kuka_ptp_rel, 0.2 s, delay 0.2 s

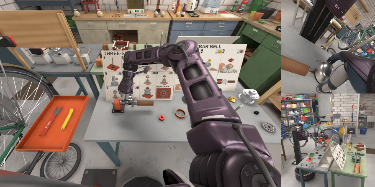R joints 100 31 -126 66 148 -81 -118, 497 -156 101, 0 1 -100, -70 71 0, 67, tips 12 0 105, 20 79 106, 5 79 105, -9 34 55, -18 33 50. Torso joints 681. Base. Head -27 47. Camera 123 -37 552, 61 -31 -73, -45 -89 0

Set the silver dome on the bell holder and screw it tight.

PTP_REL {A1 -0.02, A2 0.04, A3 0.05, A4 0.01, A5 -0.04, A6 -0.02, A7 0.00}
GRIP(61.1)
SET_thumb({thumb_x -0.2, thumb_y 4.9, thumb_z 0.0})
SET_index({index_x 0.0, index_y -3.9, index_z 0.0})
SET_middle({middle_x 0.0, middle_y -5.6, middle_z 0.0})
